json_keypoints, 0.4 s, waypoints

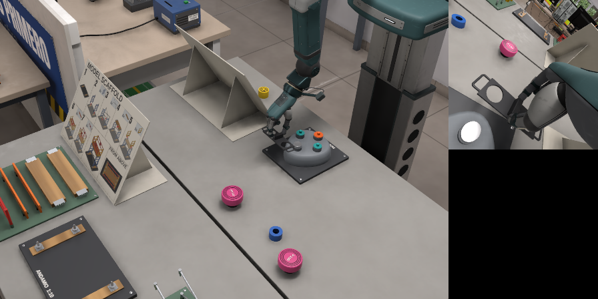R 488 19 116, 2 6 -100, 100 -8 1, 18, tips 15 23 125, 15 67 126, 7 45 63. Base. Camera 1430 1074 1269, -43 -62 -66, -82 57 0
{"arm": {"points": [486.2, 11.8, 235.6, 469.4, 20.8, 115.7, 507.2, 17.7, 116.1], "thumb": [14.8, 22.7, 124.6], "index": [15.2, 66.5, 125.7], "middle": [6.7, 44.7, 62.7]}, "base": [0.0, 0.0, 0.000]}

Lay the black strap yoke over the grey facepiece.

{"arm": {"points": [404.4, 44.4, 250.4, 392.9, 52.8, 130.7, 416.2, 52.9, 130.8], "thumb": [15.9, 34.2, 122.4], "index": [16.8, 54.9, 122.8], "middle": [6.7, 45.0, 63.2]}, "base": [0.0, 0.0, 0.001]}
